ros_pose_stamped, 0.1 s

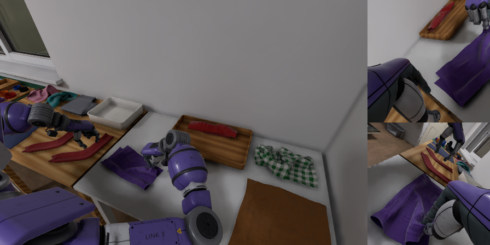R 493 -107 833, 1 14 -99, 2 99 14, 0, tips 11 39 124, 18 47 124, 7 45 63, -10 43 55. L 458 174 892, 0 0 -100, -91 43 0, 22, tips 15 -21 124, 15 -73 125, 6 -43 74, -10 -40 66. Base. Camera 71 -467 1468, 72 34 -61, 41 -91 -3
right_pose: {position: {x: 0.4932, y: -0.1067, z: 0.8333}, orientation: {x: 0.011, y: 0.998, z: 0.069, w: 0.003}}
right_gripper: {position: 0.0000}
right_thumb: {thumb_x: 0.0105, thumb_y: 0.0389, thumb_z: 0.1241}
right_index: {index_x: 0.0177, index_y: 0.0468, index_z: 0.1242}
right_middle: {middle_x: 0.0066, middle_y: 0.0446, middle_z: 0.0629}
right_ring: {ring_x: -0.0099, ring_y: 0.0428, ring_z: 0.0553}
left_pose: {position: {x: 0.4581, y: 0.1741, z: 0.8917}, orientation: {x: -0.536, y: 0.844, z: -0.002, w: 0.001}}
left_gripper: {position: 0.0217}
left_thumb: {thumb_x: 0.0155, thumb_y: -0.0214, thumb_z: 0.1240}
left_index: {index_x: 0.0155, index_y: -0.0730, index_z: 0.1251}
left_middle: {middle_x: 0.0059, middle_y: -0.0432, middle_z: 0.0745}
left_ring: {ring_x: -0.0098, ring_y: -0.0401, ring_z: 0.0658}
base: {forward: 0.0000, left: 0.0000, turn_left: 0.000}

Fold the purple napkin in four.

right_pose: {position: {x: 0.4942, y: -0.1077, z: 0.8253}, orientation: {x: 0.003, y: 0.998, z: 0.069, w: 0.003}}
right_gripper: {position: 0.0005}
right_thumb: {thumb_x: 0.0176, thumb_y: 0.0660, thumb_z: 0.1125}
right_index: {index_x: 0.0222, index_y: 0.0227, index_z: 0.1105}
right_middle: {middle_x: 0.0066, middle_y: 0.0444, middle_z: 0.0630}
right_ring: {ring_x: -0.0099, ring_y: 0.0420, ring_z: 0.0559}
left_pose: {position: {x: 0.4582, y: 0.1741, z: 0.8917}, orientation: {x: -0.536, y: 0.844, z: -0.002, w: 0.001}}
left_gripper: {position: 0.0224}
left_thumb: {thumb_x: 0.0154, thumb_y: -0.0211, thumb_z: 0.1242}
left_index: {index_x: 0.0154, index_y: -0.0726, index_z: 0.1251}
left_middle: {middle_x: 0.0058, middle_y: -0.0434, middle_z: 0.0748}
left_ring: {ring_x: -0.0098, ring_y: -0.0403, ring_z: 0.0656}
base: {forward: 0.0001, left: -0.0001, turn_left: 0.000}
